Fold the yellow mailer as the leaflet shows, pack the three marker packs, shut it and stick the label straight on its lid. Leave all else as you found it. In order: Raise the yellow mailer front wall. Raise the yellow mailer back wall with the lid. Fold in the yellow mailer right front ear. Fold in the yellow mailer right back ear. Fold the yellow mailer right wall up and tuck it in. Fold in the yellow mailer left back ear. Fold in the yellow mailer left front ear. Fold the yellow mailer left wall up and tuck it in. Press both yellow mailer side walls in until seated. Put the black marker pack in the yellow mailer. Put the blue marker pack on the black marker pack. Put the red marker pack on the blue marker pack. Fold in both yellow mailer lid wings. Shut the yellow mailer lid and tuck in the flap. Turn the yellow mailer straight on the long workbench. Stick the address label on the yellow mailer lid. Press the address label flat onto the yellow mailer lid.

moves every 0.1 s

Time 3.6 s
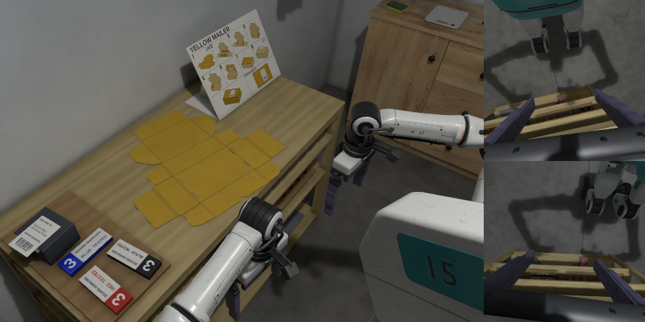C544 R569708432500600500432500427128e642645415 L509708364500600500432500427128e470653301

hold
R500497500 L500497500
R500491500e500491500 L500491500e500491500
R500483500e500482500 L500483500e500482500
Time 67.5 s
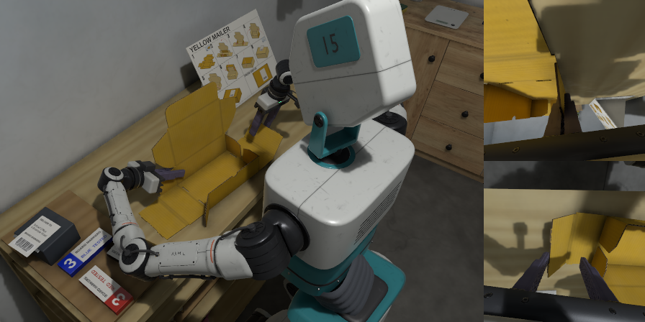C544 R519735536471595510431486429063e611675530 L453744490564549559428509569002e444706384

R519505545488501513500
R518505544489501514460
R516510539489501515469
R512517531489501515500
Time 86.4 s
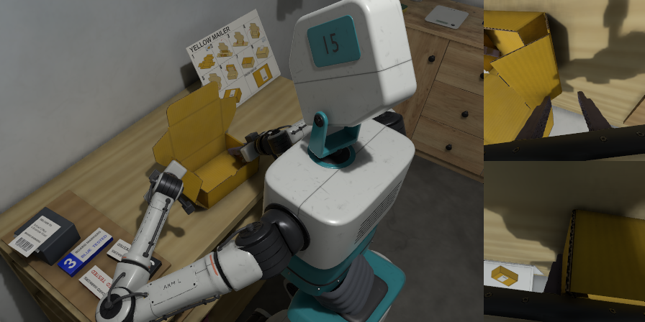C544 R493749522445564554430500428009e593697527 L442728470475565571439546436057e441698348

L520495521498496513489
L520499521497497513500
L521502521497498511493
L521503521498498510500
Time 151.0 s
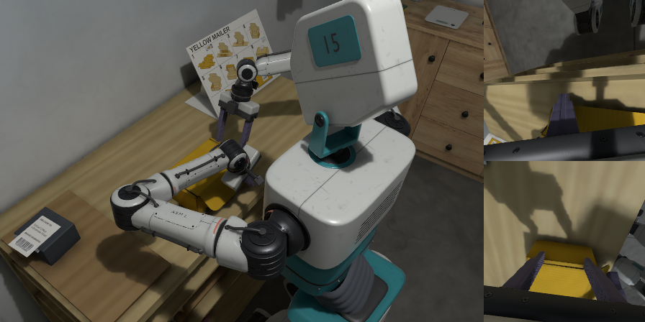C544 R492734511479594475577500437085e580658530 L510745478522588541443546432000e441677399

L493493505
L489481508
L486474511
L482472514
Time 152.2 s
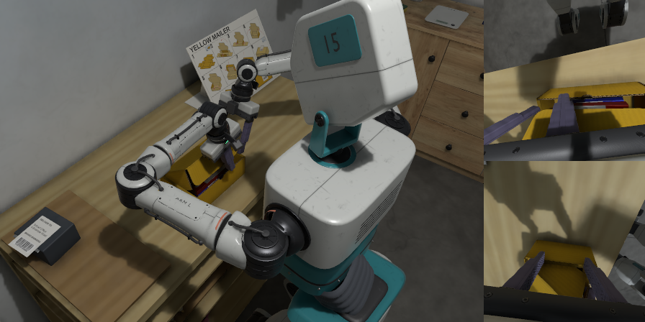C544 R492734511479594475577500436085e579658530 L493733485516597520438526426000e444666406

hold
hold
R504497504502499499460
R506479509502499498460
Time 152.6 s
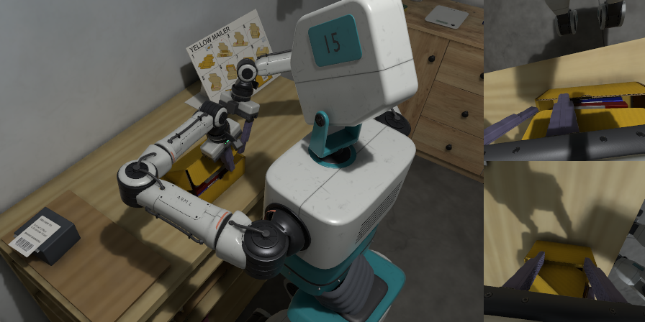C544 R493734511480595475578499437085e580658530 L493733485516597519438525426000e445665407

R496459518505500497460e494477494
R487451525506500496500e480474490 L495506498499500501500
R479453520504500496460e473478487
R475461509502500498460e471483486
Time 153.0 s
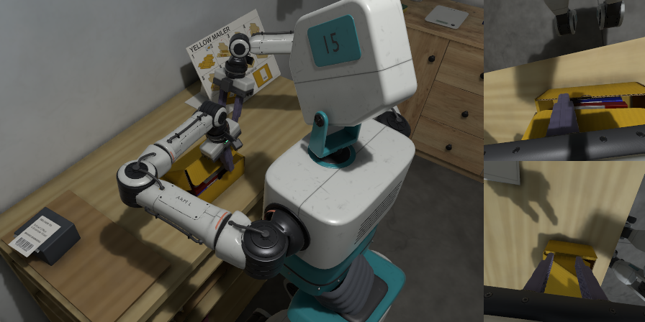C544 R488714520485597480578500437045e573649526 L493733484516597519438525426000e445665407

R472480490501500500460e473491488
R475500476500500500460e479499491
R493519475500500500474e496503499
R512529479
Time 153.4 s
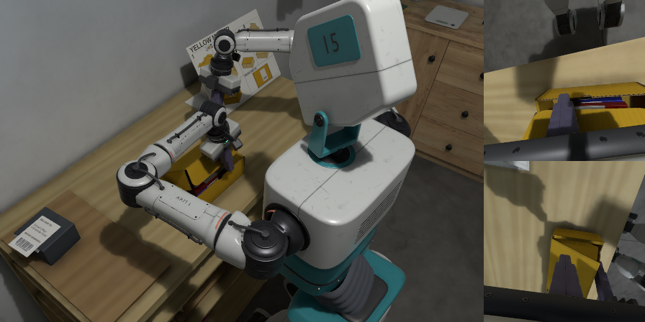C544 R480712512485597481578500437000e565647523 L493733484516597519438525426000e445665407

R520530484
R518527486
R514523489
R510521492499500499500 L497505498
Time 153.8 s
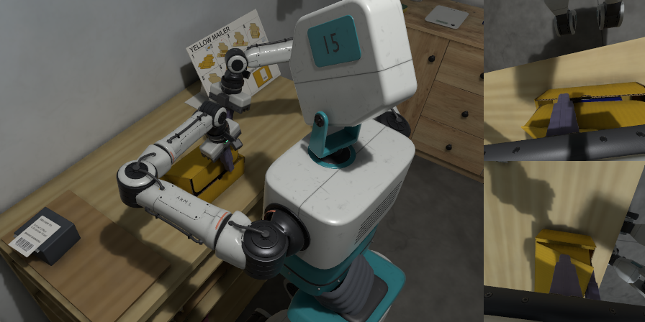C544 R487723506484597482578501437000e572650526 L492734484515597519438524426000e444665406

R507516495496500501500 L502498492501499503500
R507519495494499502500 L505489485503498505500
R504524496496500502500e508513505 L512479479506497505500
R500524497e500509502 L515473476507499504500
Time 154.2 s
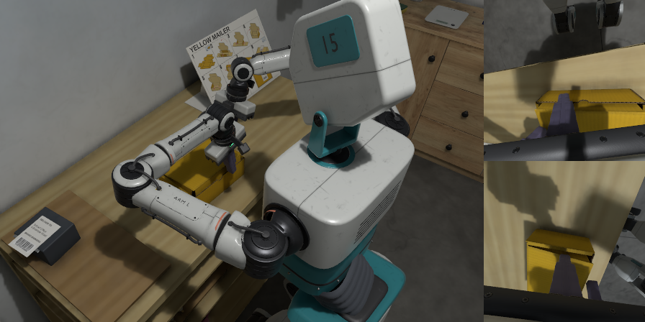C544 R489730504481595477578500437000e576655528 L495729478509597524439525425000e443661403

R490505504501501499500e488500497 L504483476504504503500
R479487514503502497500e476491491 L488495478500509503500
R466487523504504496500 L474504473497516504500
R460495527504505497500 L466507465496521506500
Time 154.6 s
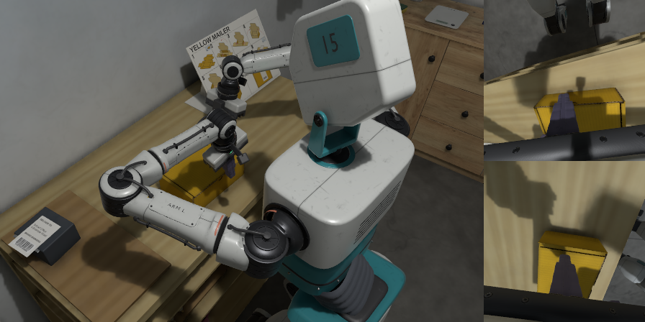C544 R481729510483597480575500434000e566654525 L492725468507596526428523435000e439659392

R458501528503505498500 L463509462496523506500e488504458
R459501528503505498500 L465509465496522506500e491502460
R474501518502504499500 L478506477497514504500
R490501506 L493503491498505502500
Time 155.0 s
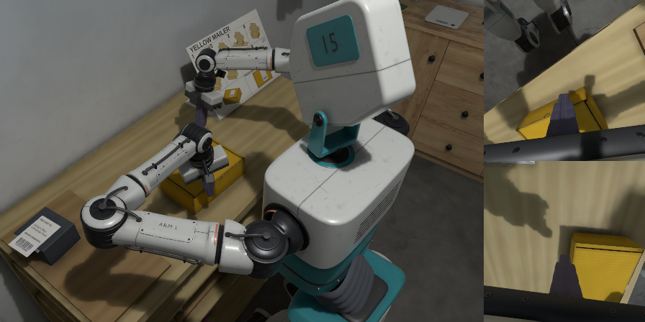C544 R465729520486598484571499430000e549658516 L478728454506598520410514458000e435661376

hold
L500500501
R500501500 L498501501
R501510500 L494510502
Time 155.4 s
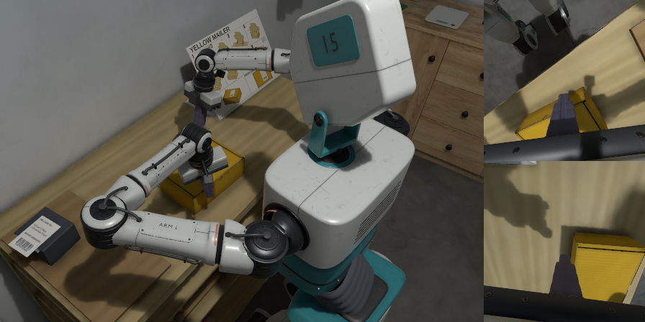C544 R465729520485598485571500429000e549658516 L478729453506598518410513458000e435660377

R503521500500499500500 L490521504
R504526499 L490525504499499499500
R504523497 L493523503
R504515496e504503503 L496515503500500500500
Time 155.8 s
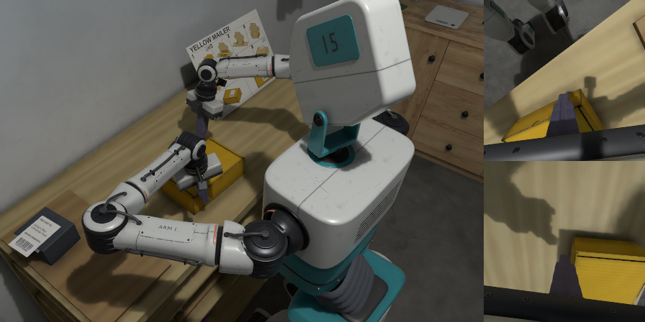C544 R467739520486598484571499430000e550663518 L474738455506598517411513457000e434666377

R504507497e503497502 L495507504
R509501500500501501500e511495507 L488503503501501501500
R517500502500503501500 L477501504502502502500
R527500502499508501500 L463500511505504503500
